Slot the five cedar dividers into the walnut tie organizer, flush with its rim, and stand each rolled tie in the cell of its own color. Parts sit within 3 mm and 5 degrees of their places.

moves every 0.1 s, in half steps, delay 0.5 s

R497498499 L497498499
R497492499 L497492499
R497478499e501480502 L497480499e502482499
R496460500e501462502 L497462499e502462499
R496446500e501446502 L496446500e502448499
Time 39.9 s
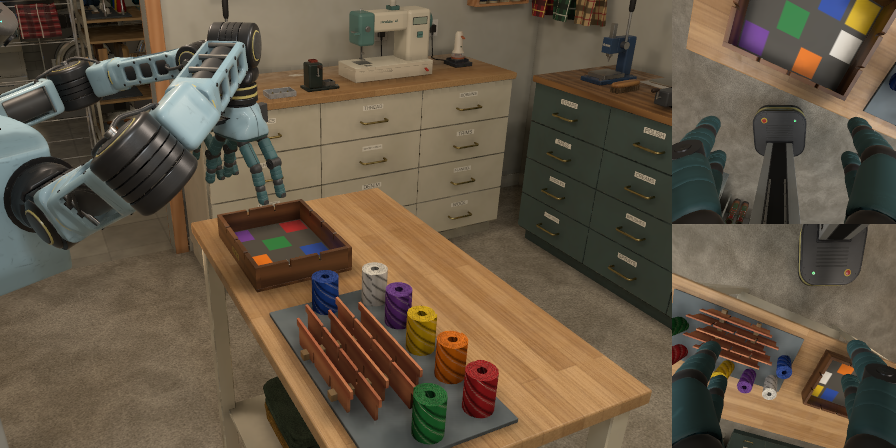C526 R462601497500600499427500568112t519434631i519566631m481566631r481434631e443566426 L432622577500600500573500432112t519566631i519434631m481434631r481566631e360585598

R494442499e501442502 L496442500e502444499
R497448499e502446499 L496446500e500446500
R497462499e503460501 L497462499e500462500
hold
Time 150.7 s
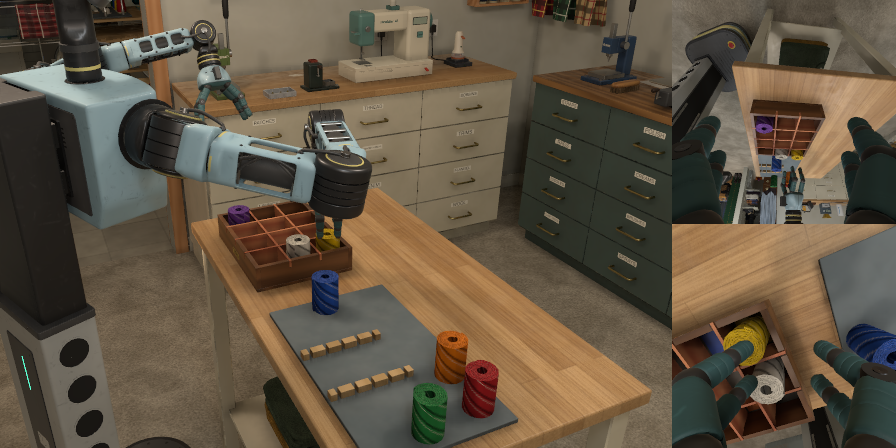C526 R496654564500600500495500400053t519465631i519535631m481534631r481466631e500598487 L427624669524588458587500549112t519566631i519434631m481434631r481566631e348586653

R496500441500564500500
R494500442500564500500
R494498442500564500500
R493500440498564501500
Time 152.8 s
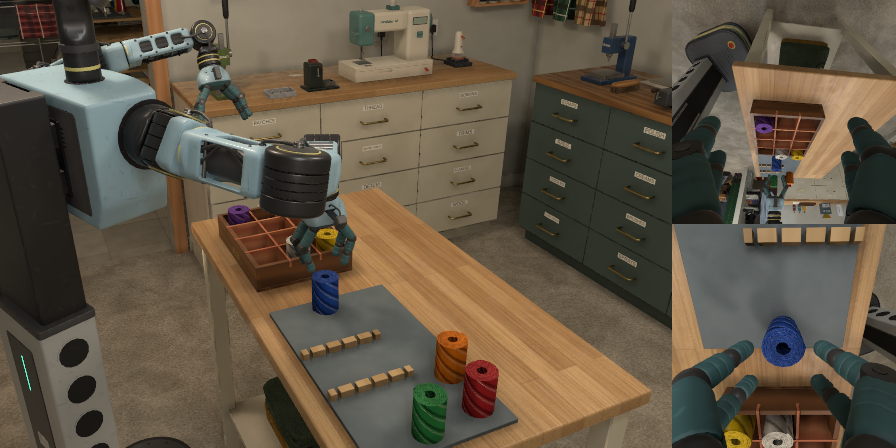C526 R494656531500600500408500460055t519464631i519535631m481535631r481465631e485584458 L427624669524588458587500549112t519566631i519434631m481434631r481566631e348586653

hold
R497502499
hold
hold
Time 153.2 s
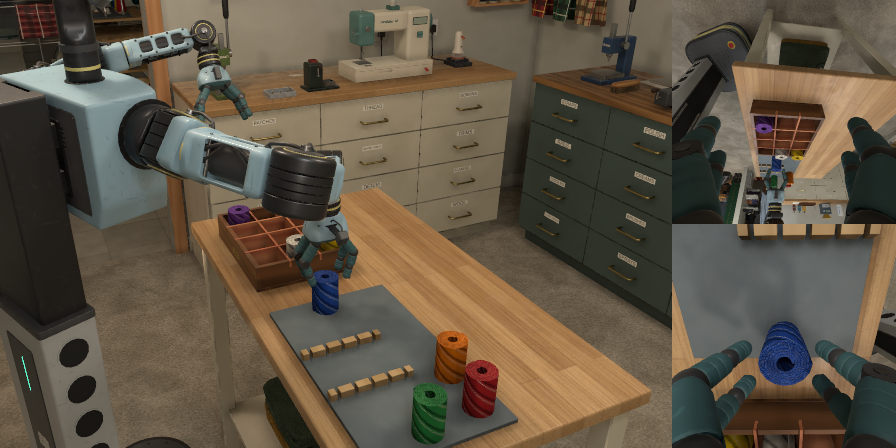C526 R495665531500600500409500460057t519463631i519536631m481536631r481464631e486586459 L427624669524588458587500549112t519566631i519434631m481434631r481566631e348586653

hold
hold
R498500501
hold
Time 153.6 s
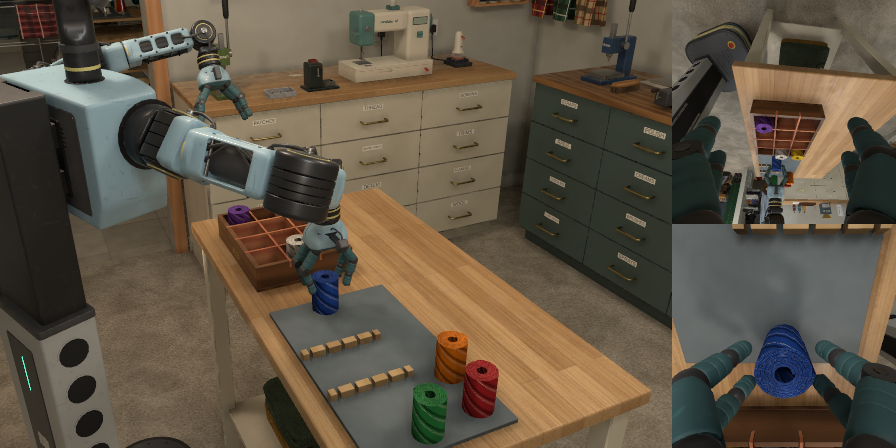C526 R495667531500600500409500459057t519463631i519536631m481536631r481464631e486587459 L427624669524588458587500549112t519566631i519434631m481434631r481566631e348586653

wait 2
Rt500505500i500495500m500495500r500505500
hold
Rt500505500i500495500m500495500
Rt500505500i500495500m500495500r500505500
Rt500505500i500495500m500495500r500505500
Rt500505500i500495500m500495500
Rt500501500i500499500m500495500r500504500
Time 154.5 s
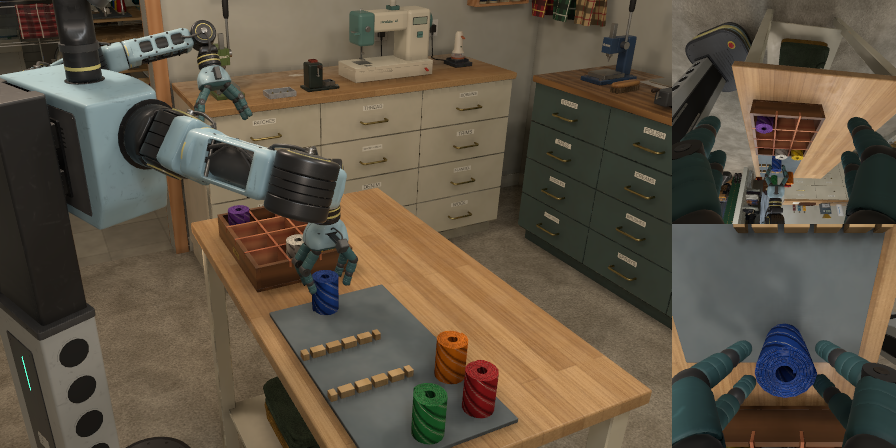C526 R495667531500600500409500459053t519465631i519535631m481534631r481466631e487587460 L427624669524588458587500549112t519566631i519434631m481434631r481566631e348586653

Rt500502500i500497500m500497500r500502500
Rt500506498i500491498m500491498r500508498
Rt500511497i500484496m500485496r500515496
R499496498t500512497i500483496m500483495r500517496
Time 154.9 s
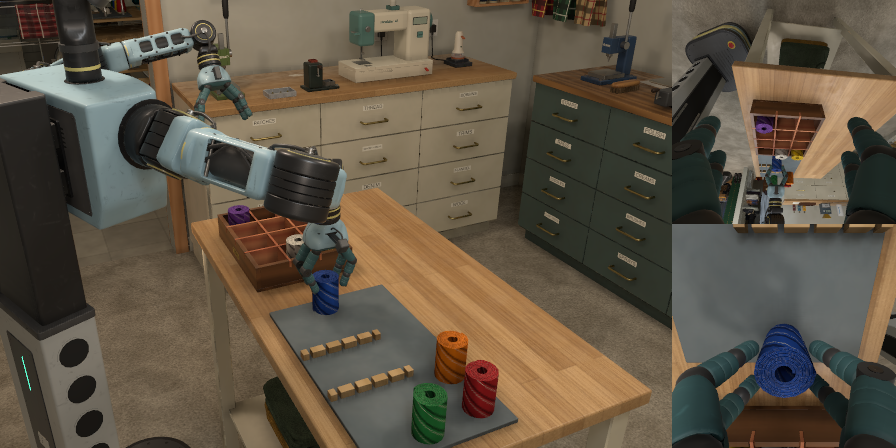C526 R495667531500600500409500459042t519471631i519530631m481529631r481471631e487587460 L427624669524588458587500549112t519566631i519434631m481434631r481566631e348586653

R499482498
R497464499t499507499i500489498m500489497r500510498
R497440499
R499422498
R499422498t500508498i500487497m500487497r500512497
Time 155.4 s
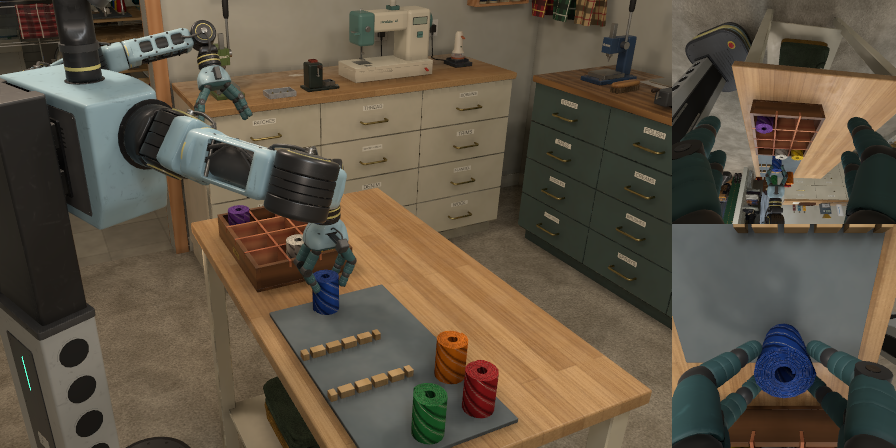C526 R495667531500600500409500459039t519473631i519528631m481527631r481473630e487587460 L427624669524588458587500549112t519566631i519434631m481434631r481566631e348586653

R499436498t500509498i500485496m500485496r500513497
R499460498t500511497i500483495m500483495r500515496
R497480499
Ri500484496
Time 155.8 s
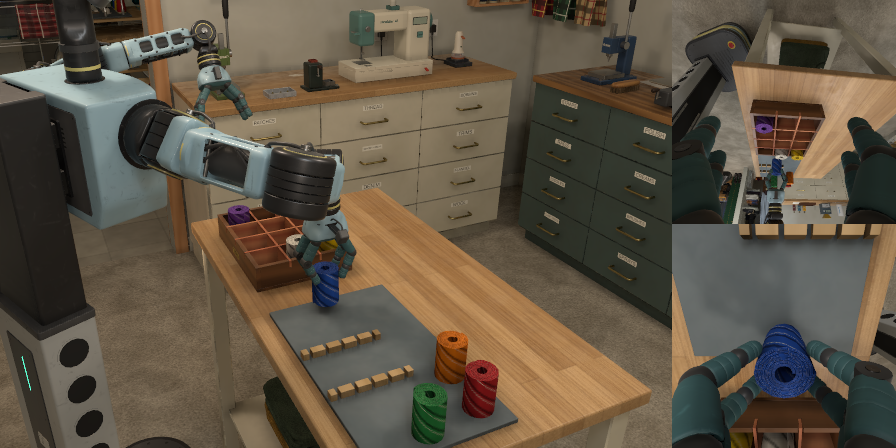C526 R495659531500600500409500459039t519473631i519528631m481527631r481473631e485585458 L427624669524588458587500549112t519566631i519434631m481434631r481566631e348586653

hold
hold
R499480506
R502462518
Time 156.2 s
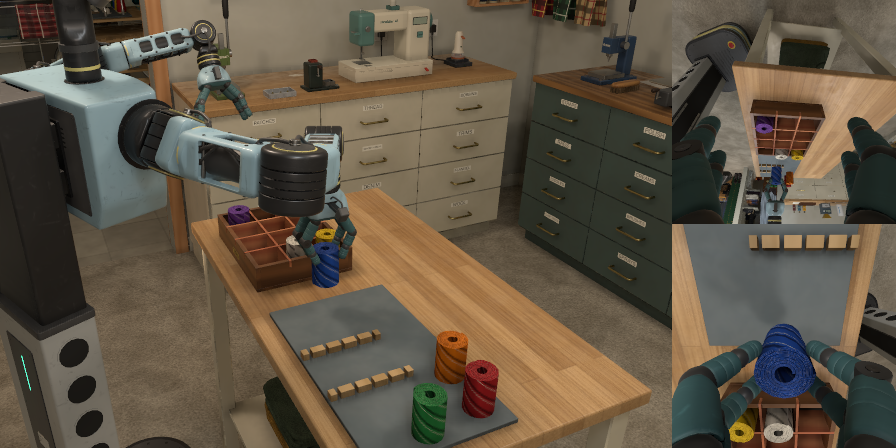C526 R495651531500600500409500459038t519473631i519528631m481527631r481473631e484583457 L427624669524588458587500549112t519566631i519434631m481434631r481566631e348586653

R504452552
R506458588
R504472623e579556618
R502486643500502500500
R493494651
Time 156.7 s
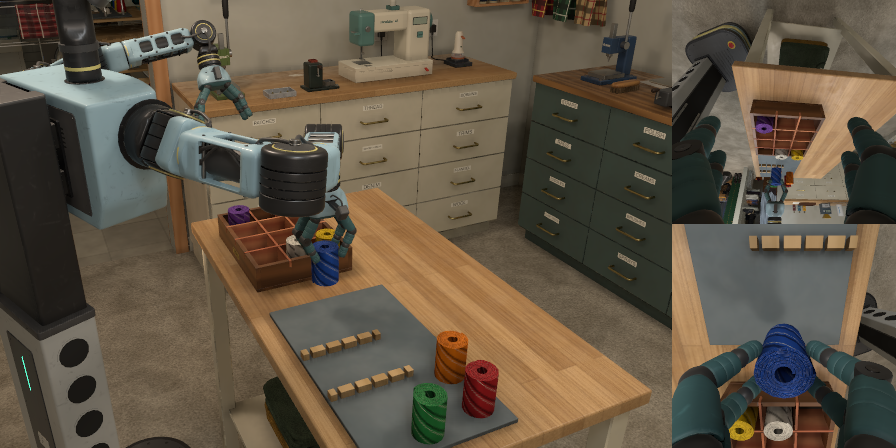C526 R495649532500600500409500459038t519473631i519528631m481527631r481473631e484583457 L427624669524588458587500549112t519566631i519434631m481434631r481566631e348586653

R487496652
R477498651
R473500649
R466504642
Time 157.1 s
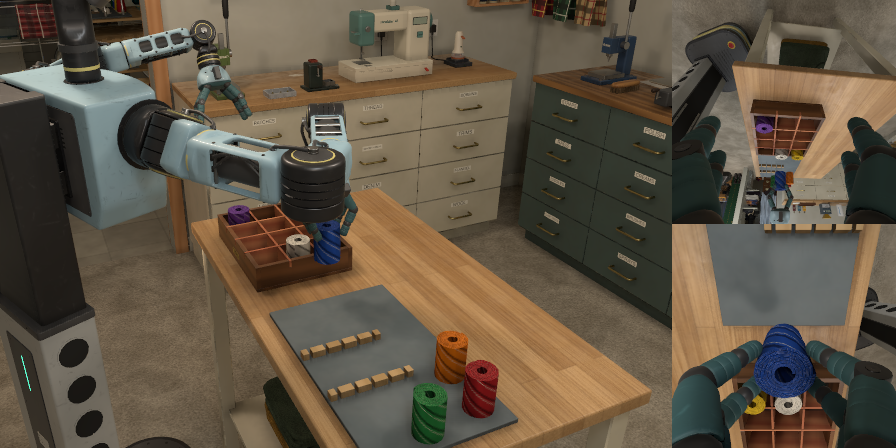C526 R496643546499600499409499459038t519473631i519528631m481527631r481473631e496592474 L427624669524588458587500549112t519566631i519434631m481434631r481566631e348586653

R465510628
R470520599
R479528565
R489524531
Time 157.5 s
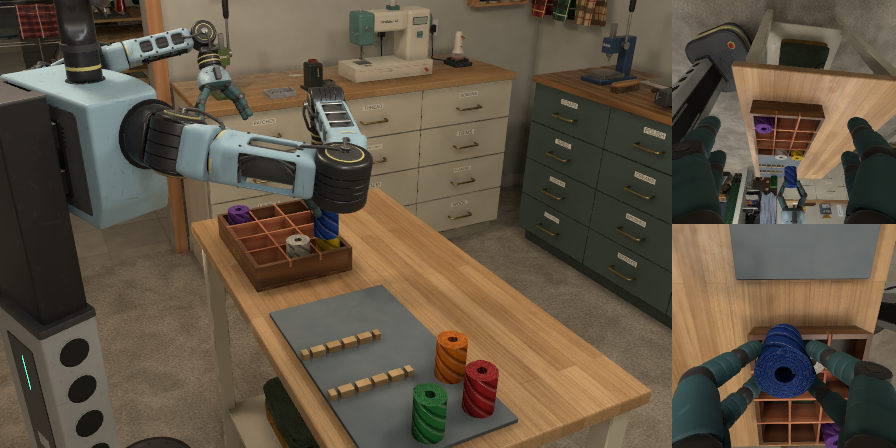C526 R494643572499600499409499460038t519473631i519528631m481527631r481473631e502598501 L427624669524588458587500549112t519566631i519434631m481434631r481566631e348586653

R495516510
hold
Rt499506499i500489498m500489498r500510498
hold
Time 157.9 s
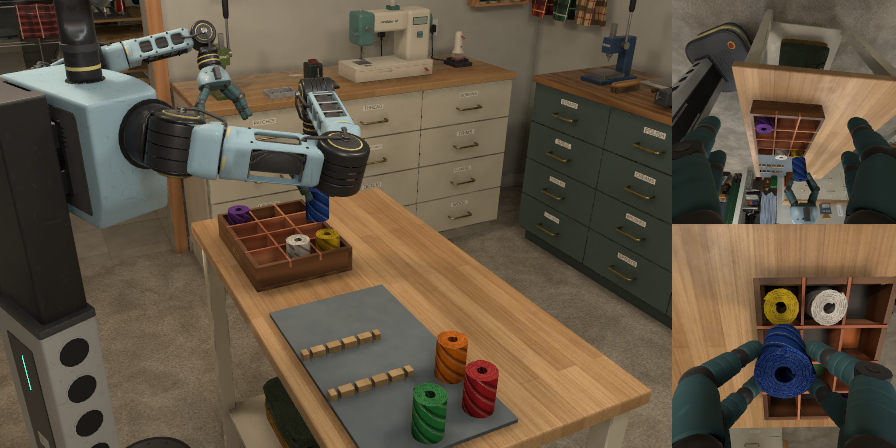C526 R489645593500600498409499460038t519473631i519528631m481527631r481473631e500600519 L427624669524588458587500549112t519566631i519434631m481434631r481566631e348586653

hold
hold
hold
R500498496
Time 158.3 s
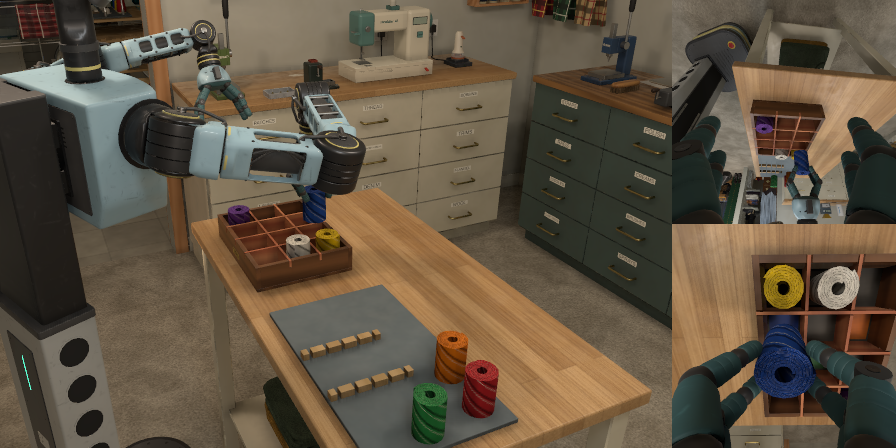C526 R488647595500600499408500460038t519473631i519528631m481527631r481473631e499601521 L427624669524588458587500549112t519566631i519434631m481434631r481566631e348586653

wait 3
R501520497
R499544498
R499570498
R499582498
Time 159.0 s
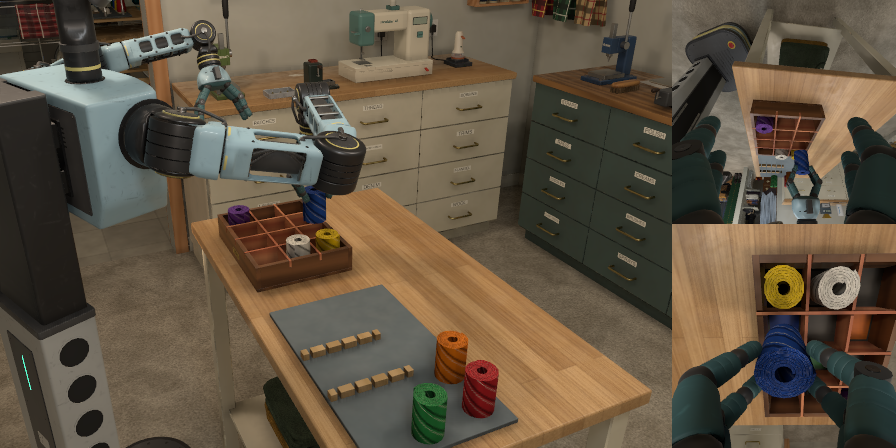C526 R488647595500600500408500460039t519473631i519528631m481527631r481473631e499601520 L427624669524588458587500549112t519566631i519434631m481434631r481566631e348586653

R499578498t500509498i500486496m500486496r500513496
R500566496t500510498i500484496m500484496r500515496
R498548497
R498536497r500515496
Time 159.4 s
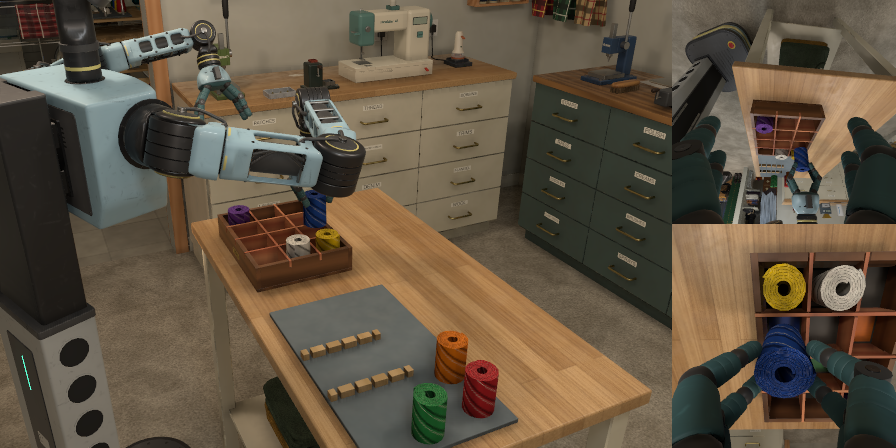C526 R489653595500600499408500460039t519473631i519528631m481527631r481473631e499603520 L426624669524588458587500549112t519566631i519434631m481434631r481566631e348586653

R499520498t499508498i500486497m500486496r500513497
Rt499507498i500489497m500489497r500510497
hold
Rt500507499
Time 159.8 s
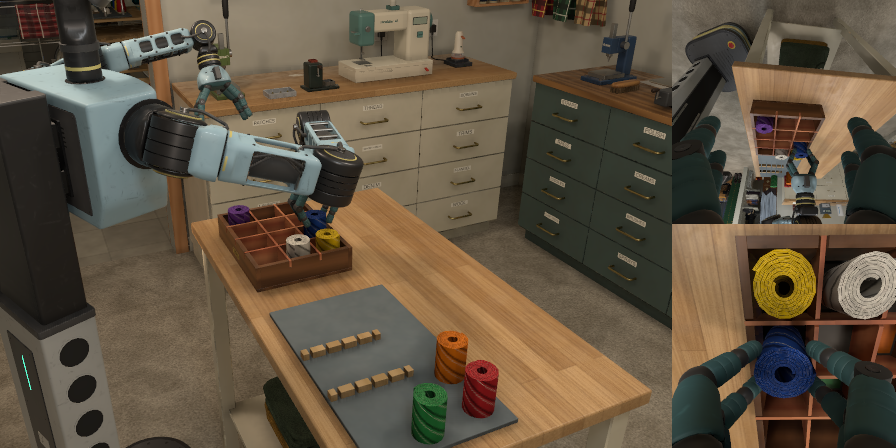C526 R489665595500600499409500460039t519473631i519528631m481527631r481473631e498608520 L427624669524588458587500549112t519566631i519434631m481434631r481566631e348586653

Ri500489498r500510498
Rt500508498i500487497m500487496r500512497
Rt500504499i500494499m500494499r500506499
Rt499500500i500500499m500501500r500501500
Rt500498500i500502500m500502500r500498500
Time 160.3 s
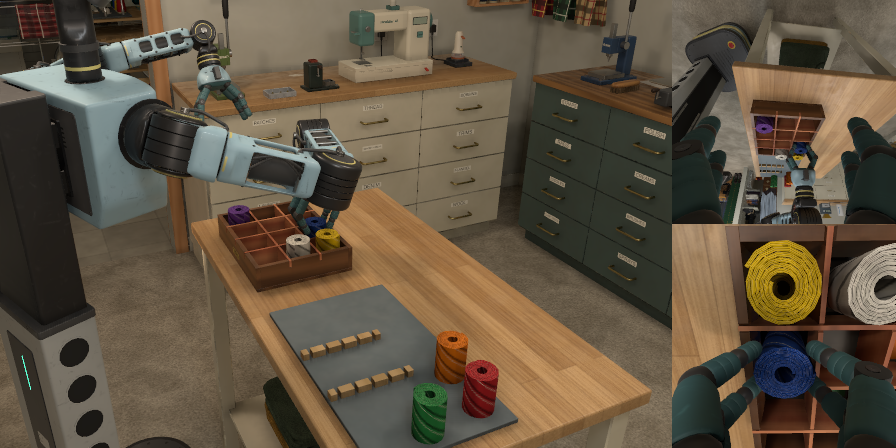C526 R488668595500600500409500460039t519473631i519528631m481527631r481473630e497609520 L426624669524588458587500549112t519566631i519434631m481434631r481566631e348586653

Rt500496500i500504500m500504500r500496500
Rt500494500i500505500m500506500r500494500
Rt500494500i500506500m500507500r500493500
R499500498t500497500i500503500m500504500r500496500
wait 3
R499476498
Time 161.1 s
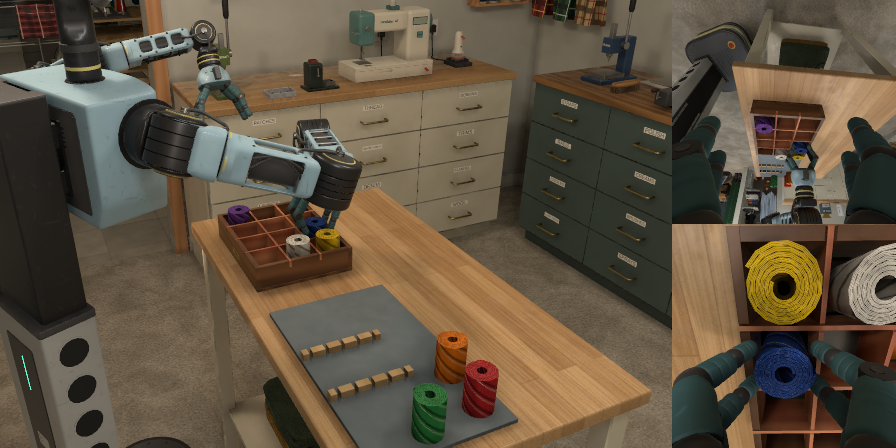C526 R489668595500600500409500460051t519466631i519533631m481533631r481468631e497609519 L427624669524588458587500549112t519566631i519434631m481434631r481566631e348586653

R500454493
R512430471
R528424442
R548440404e522462408
R562464376
R570486359
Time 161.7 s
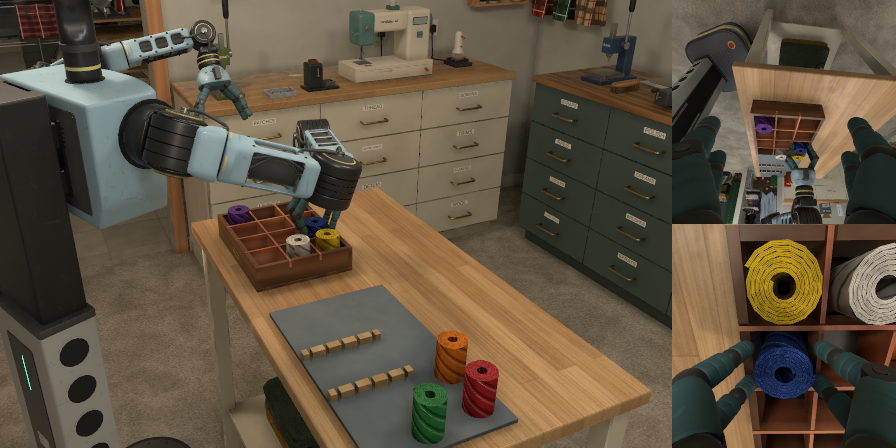C526 R488666595500600500409500460053t519465631i519535631m481535631r481466631e498608519 L427624669524588458587500549112t519566631i519434631m481434631r481566631e348586653

R574496354
R573500353
R573500353
R573500353
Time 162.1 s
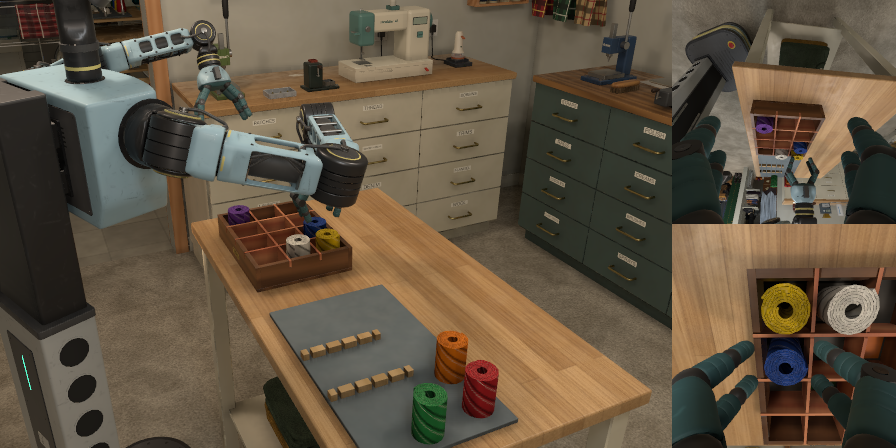C526 R493655586500600500408500460053t519465631i519535631m481535631r481466631e501602506 L426624669524588458587500549112t519566631i519434631m481434631r481566631e348586653

R573498353
R571500354
R571500354500500500500
R572500355
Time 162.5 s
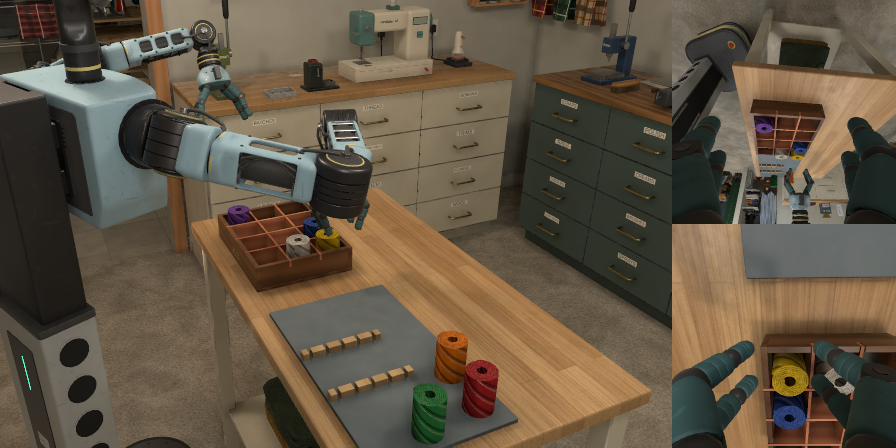C526 R506654562500600500409500460053t519465631i519535631m481535631r481466631e499597483 L427624669524588458587500549112t519566631i519434631m481434631r481566631e348586653

R572498355
R572498355
R572498355
R572498355e470484471
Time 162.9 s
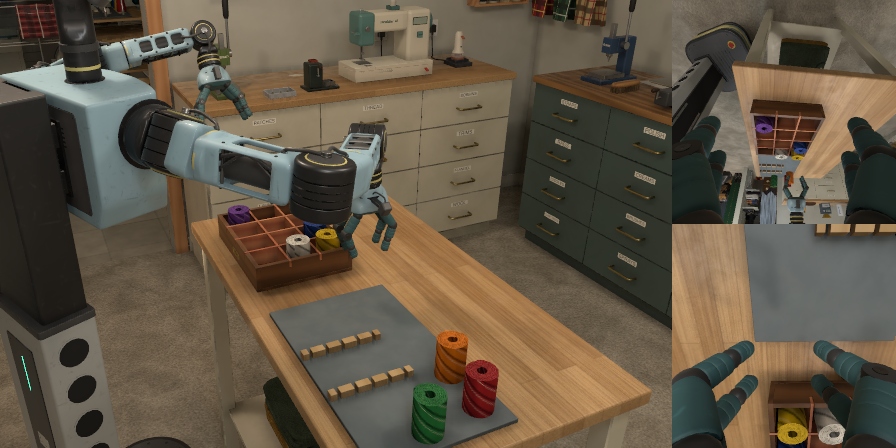C526 R518654537500600500409500460053t519465631i519535631m481535631r481466631e490589464 L427624669524588458587500549112t519566631i519434631m481434631r481566631e348586653

R570498357
R566498361
R562500369
R552502394
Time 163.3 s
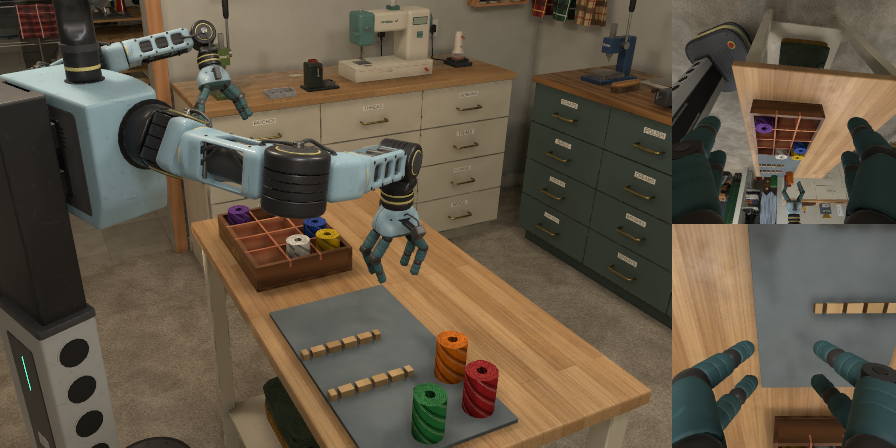C526 R530654513499600501409500460053t519465631i519535631m481535631r481466631e482582455 L427624669524588458587500549112t519566631i519434631m481434631r481566631e348586653

R538506422
R522504456
hold
hold
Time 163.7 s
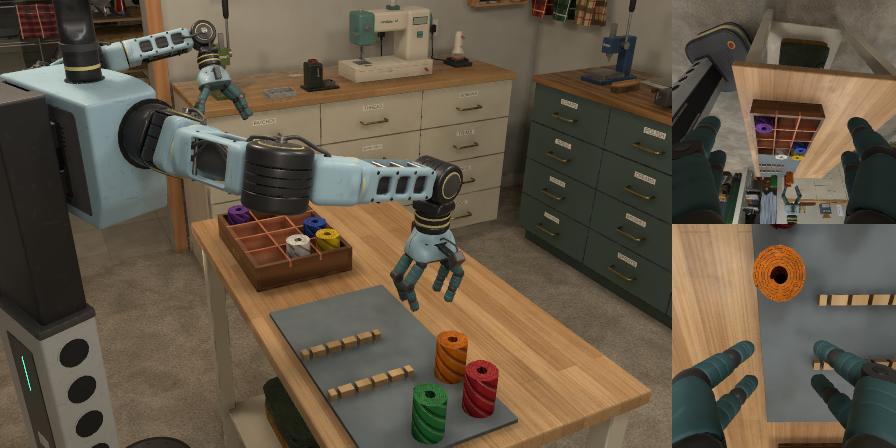C526 R543654487499600501409500460053t519465631i519535631m481535631r481466631e478580452 L427624669524588458587500549112t519566631i519434631m481434631r481566631e348586653

R497498499
hold
hold
hold
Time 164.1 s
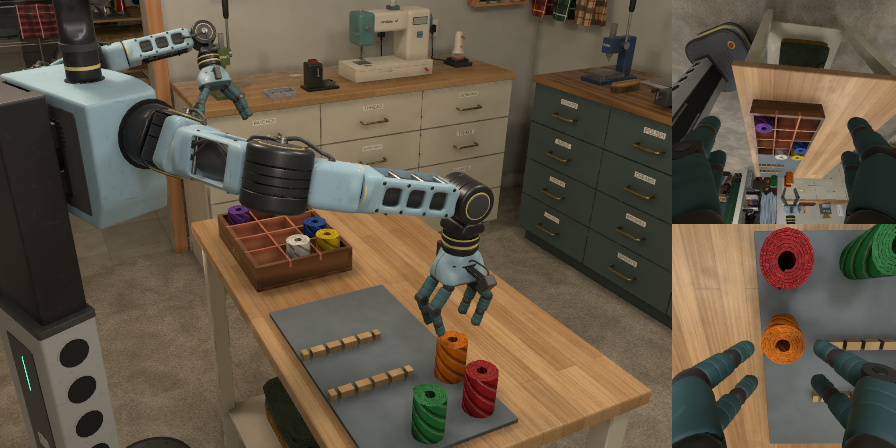C526 R548655477499600501409500460053t519465631i519535631m481535631r481466631e479580452 L427624669524588458587500549112t519566631i519434631m481434631r481566631e348586653

hold
R495498503
hold
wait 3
R498514501t500498500i500502500m500502500r500498500
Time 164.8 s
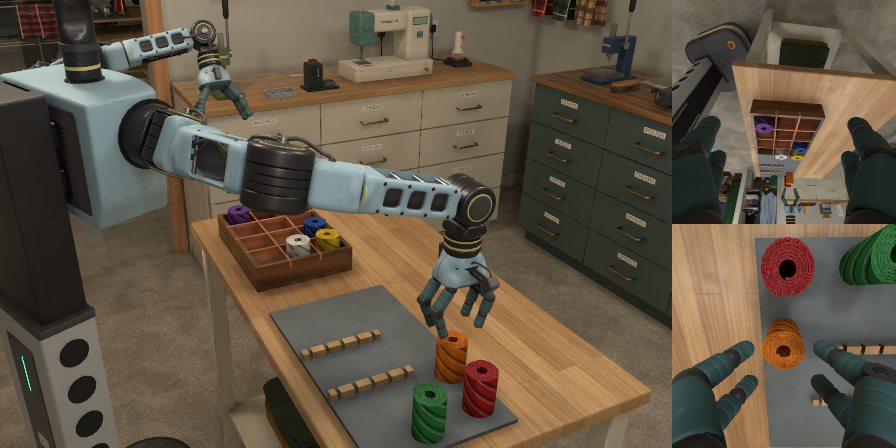C526 R549655477500600500409500460053t519465631i519535631m481535631r481466631e479580452 L427624669524588458587500549112t519566631i519434631m481434631r481566631e348586653

R498530501499500498500
R497544502
R497548499
R496544500
R497536499
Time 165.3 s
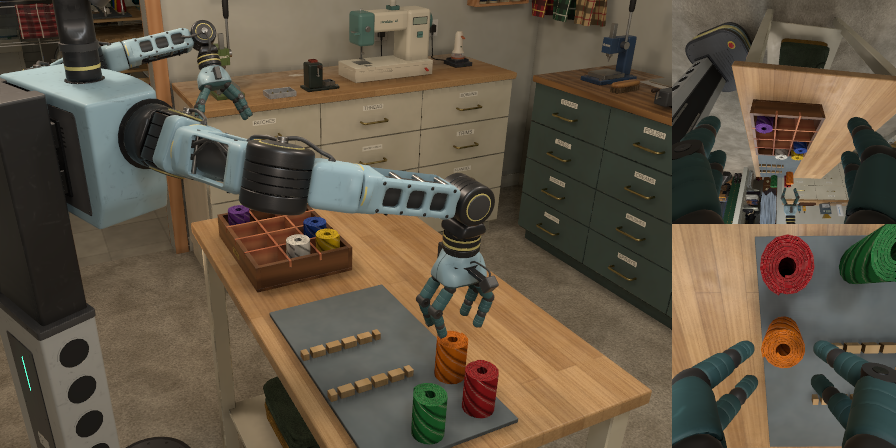C526 R548655477500600500409500460053t519465631i519535631m481535631r481466631e479580452 L427624669524588458587500549112t519566631i519434631m481434631r481566631e348586653

R497522499
hold
hold
hold
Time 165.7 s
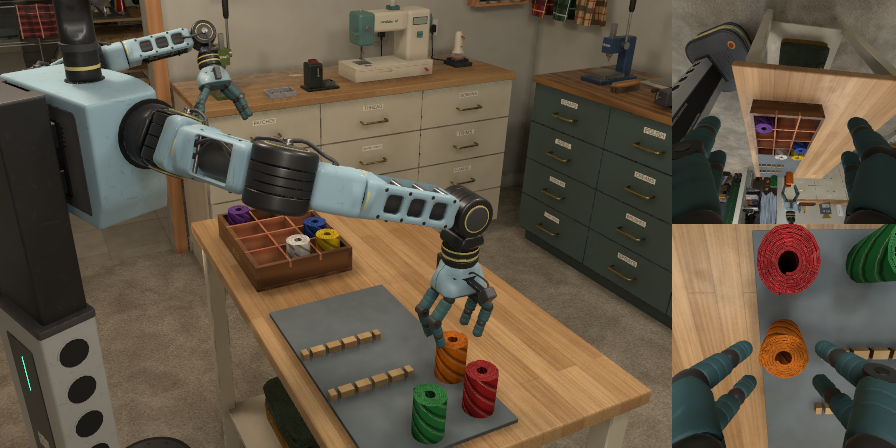C526 R548663477500600500409500460056t519464631i519536631m481536631r481464631e481582453 L427624669524588458587500549112t519566631i519434631m481434631r481566631e348586653

Rt500505500i500495500m500495500r500505500
hold
Rt500505500m500495500
Rt500505500i500495500m500495500r500505500
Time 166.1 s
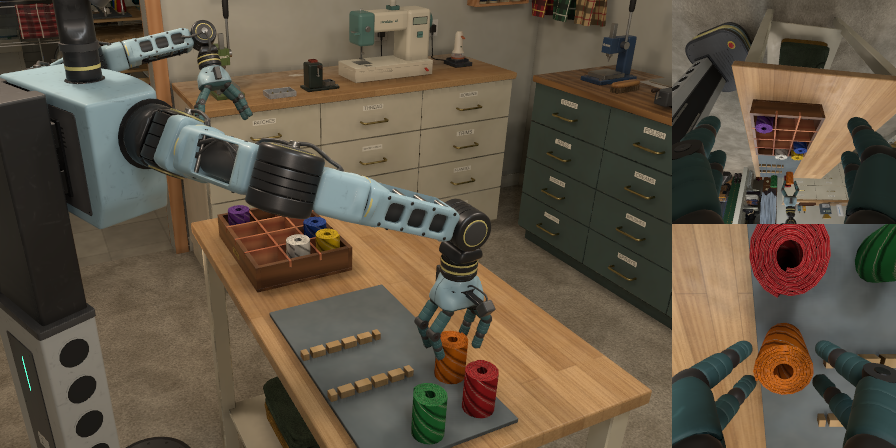C526 R548666477500600500409500460056t519464631i519536631m481536631r481464631e481582454 L427624669524588458587500549112t519566631i519434631m481434631r481566631e348586653

Rt500505500i500495500m500495500r500505500
Rt500505500m500495500
Rt500499500i500496500m500500501r500504500
Rt500502500m500496500
Rt500507498i500490498m500489497r500509498
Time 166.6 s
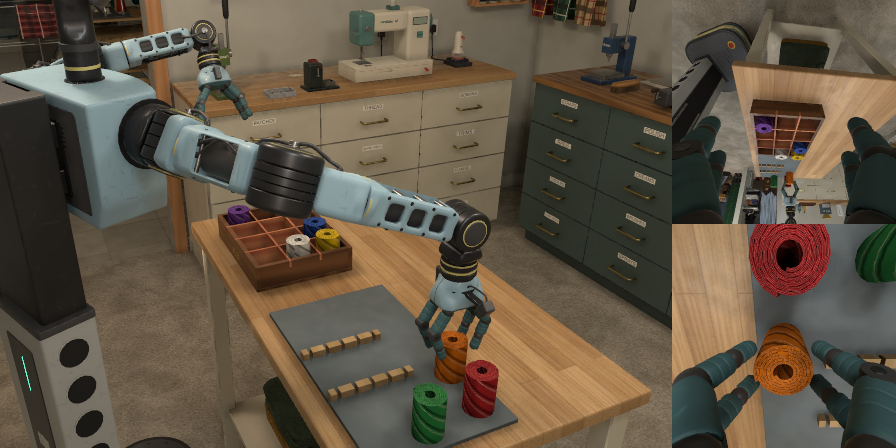C526 R548666477500600500409500460047t519469631i519532631m481532631r481469631e481582454 L427624669524588458587500549112t519566631i519434631m481434631r481566631e348586653

Rt500512497i500484496m500482495r500515496
R497496499i500484496r500516496
R497482499r500516496
R498464501
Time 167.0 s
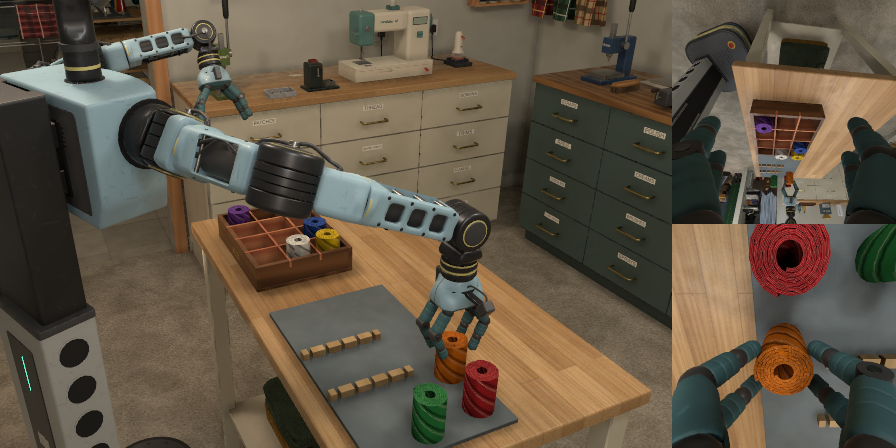C526 R548666477500600500409500460042t519471631i519529631m481530632r481472631e481582454 L427624669524588458587500549112t519566631i519434631m481434631r481566631e348586653

R498438501
R497422502
R497420499
R497434499e490498492
R497458499
